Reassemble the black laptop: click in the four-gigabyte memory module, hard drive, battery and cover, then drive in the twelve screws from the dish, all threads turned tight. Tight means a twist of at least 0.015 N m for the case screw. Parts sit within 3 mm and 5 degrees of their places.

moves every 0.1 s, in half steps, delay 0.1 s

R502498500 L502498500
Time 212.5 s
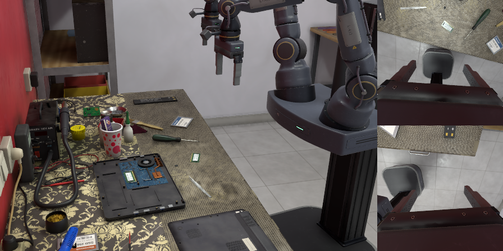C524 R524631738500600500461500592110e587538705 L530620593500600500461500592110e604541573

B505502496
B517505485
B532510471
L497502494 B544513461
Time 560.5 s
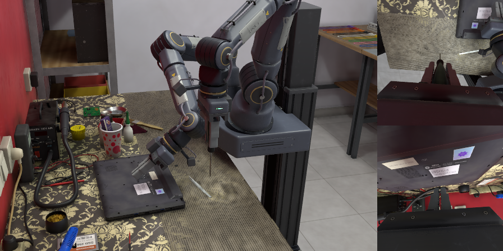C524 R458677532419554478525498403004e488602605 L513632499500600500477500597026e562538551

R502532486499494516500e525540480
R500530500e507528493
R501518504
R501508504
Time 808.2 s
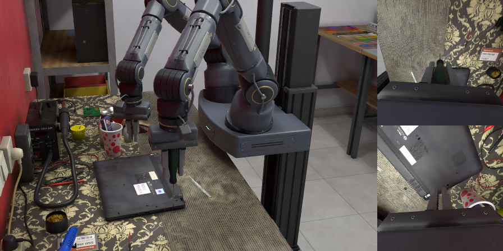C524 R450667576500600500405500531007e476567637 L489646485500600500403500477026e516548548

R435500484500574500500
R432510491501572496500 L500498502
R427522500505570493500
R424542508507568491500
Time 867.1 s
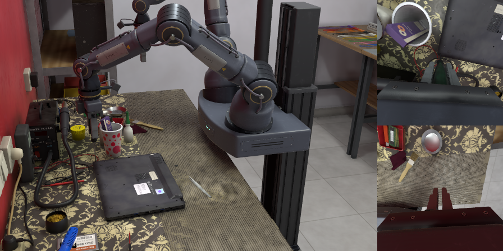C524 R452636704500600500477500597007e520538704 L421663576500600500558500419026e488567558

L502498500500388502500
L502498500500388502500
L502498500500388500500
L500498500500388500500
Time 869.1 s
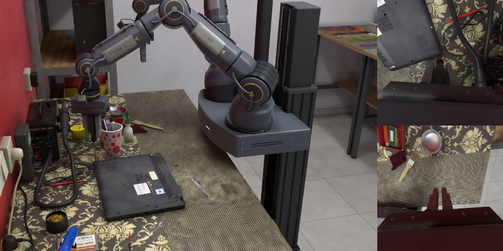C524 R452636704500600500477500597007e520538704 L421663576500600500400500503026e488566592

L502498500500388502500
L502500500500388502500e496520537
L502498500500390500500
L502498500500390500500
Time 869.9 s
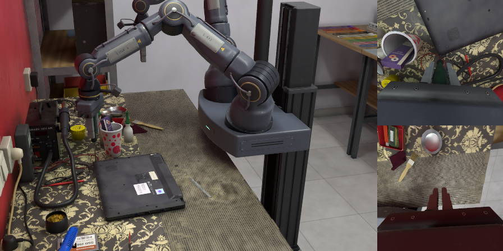C524 R452636704500600500477500597007e520538704 L421663576500600500484500401026e487572605

L502504498500508500500
L504504499500546500500
L504504499500588500500
L504504497500610500500e499486472
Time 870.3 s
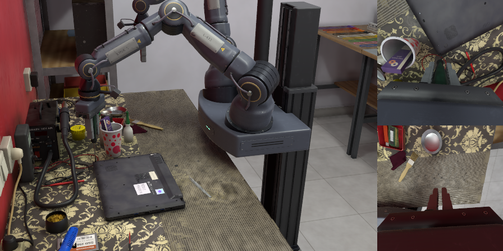C524 R452636704500600500477500597007e520538704 L421663576500600499452499412026e487571603

L502504498502612500500
L502504498502612500500
L502504498502612500500
L502504498502612500500
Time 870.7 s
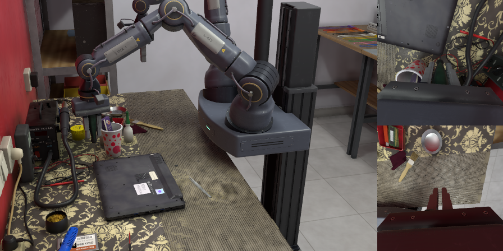C524 R452636704500600500477500597007e520538704 L421663576500600500403500475026e487567596

L502504500500614500500
L502504500500614500500e499494470
L502504500502616500500
L502504500502614500500
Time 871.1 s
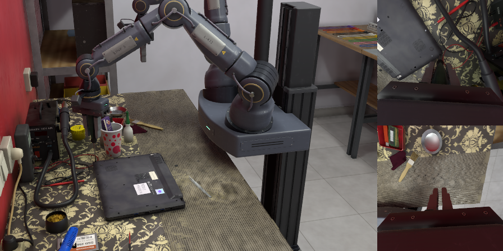C524 R452636704500600500477500597007e520538704 L421663576500600499417501555026e488565589

L502504500502612500500
L502504500502614500500
L502504500502614500500
L504504499502614500500
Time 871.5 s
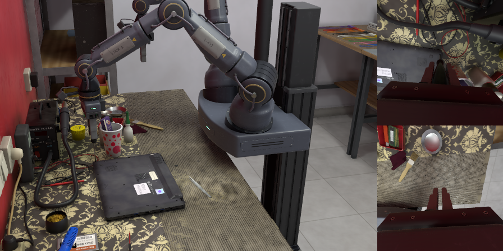C524 R452636704500600500477500597007e520538704 L421663576500600499485501599026e488564580

L504504499502614500500
L504504499500614500500
L502504500500612500500e497504470
L502504500502612500500
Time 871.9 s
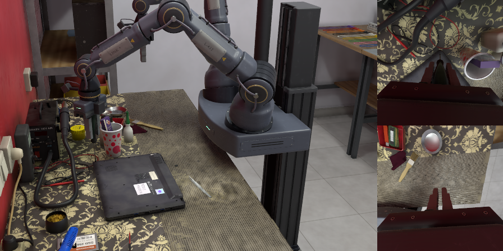C524 R452636704500600500477500597007e520538704 L421663576500600499562501578026e488564573

L504504499502614500500
L504504499502612500500
L504504499500614500500
L504504499500616500500
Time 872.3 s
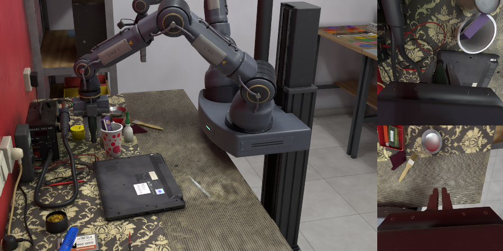C524 R452636704500600500477500597007e520538704 L421663577500600499600500507026e488565566

L504504499502614500500
L504504497502614500500
L502504500502614500500
L502504500500614500500e496516476
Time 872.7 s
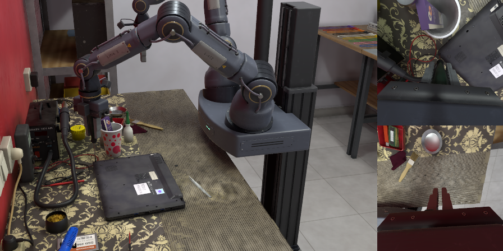C524 R452636704500600500477500597007e520538704 L421663576500600500572500430026e488567559

L502504500500606500500
L502504500500566500500
hold
L502504500502506500500
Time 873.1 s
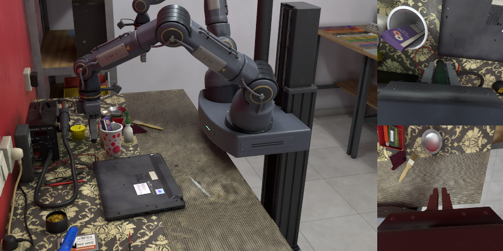C524 R452636704500600500477500597007e520538704 L421663576500600499530499405026e488569556

hold
hold
L504498499
L504494499500494500500
L502492500500456500500
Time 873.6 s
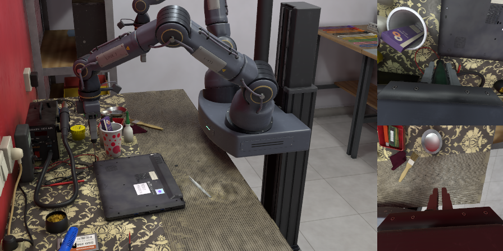C524 R452636704500600500477500597007e520538704 L422663576500600500530500404026e488569556

L500494500500414500500
L500496500500394502500
L502498500498392502500
L502498500500388500500
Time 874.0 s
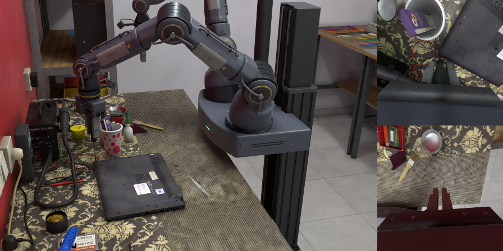C524 R452636704500600500477500597007e520538704 L421663576500600500579500439026e489566561

L502498500500388500500
L502498500500390500500
L502498500500390500500
L502498500500390500500e498494539
